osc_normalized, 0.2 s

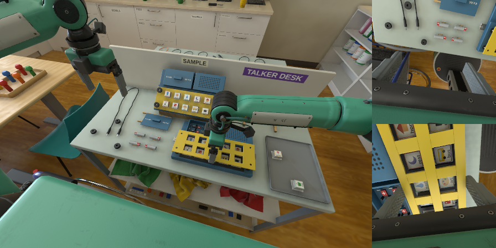R 458 -1 67, -1 0 -100, -100 0 1, 107. L 445 364 278, 0 0 -100, 0 -100 0, 110. Base. Camera 130 22 568, 63 17 -76, 26 -97 0

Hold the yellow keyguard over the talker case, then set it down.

[0.001, -0.001, -0.003, 0.000, 0.000, 0.000, -0.84, 0.000, 0.000, 0.000, 0.000, 0.000, 0.000, -1.00, 0.000, 0.000, 0.000]
